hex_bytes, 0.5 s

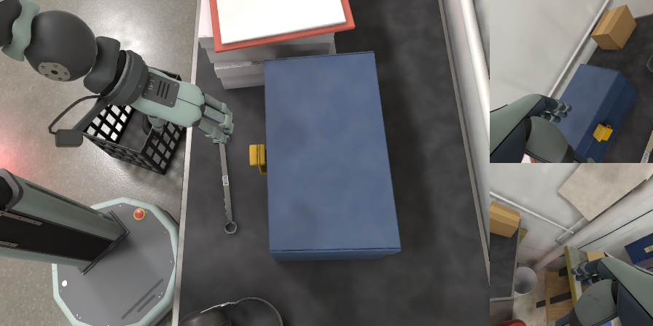R -325 236 -199, 0 100 0, 69 0 -72, 81, tips 13 -10 103, 18 89 104, 3 90 105, -11 90 102. L -137 485 222, 0 100 4, -98 -1 19, 81, tips 13 10 103, 18 -89 104, 3 -89 105, -11 -90 102. Camera 788, -12 94 33, 99 12 0

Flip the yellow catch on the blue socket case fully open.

8018048018008008000008008008008008008008008008008008008007B17A4C407E57C73CC000800800800800800800800800800800800800
